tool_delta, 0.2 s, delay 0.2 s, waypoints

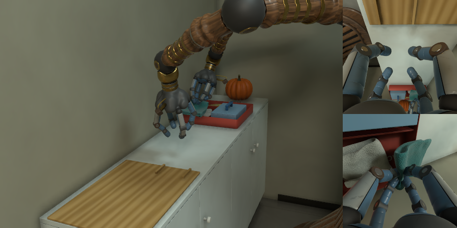R 120 527 1937, -38 86 -35, -86 -47 -20, 9, tips 0 -12 178, 19 3 179, 1 16 180, -15 -1 180. L 4 478 1358, 11 97 23, -93 18 -31, 60, tips 0 39 179, 40 0 179, 0 -40 179, -40 0 179. Base. Camera 1391, -1 29 96, 100 4 0

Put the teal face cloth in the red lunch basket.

R486486499499502501492t500515491i476496486m498474484r525501484 L500500500500500500501i500500500m500500500r499500500 B500501500
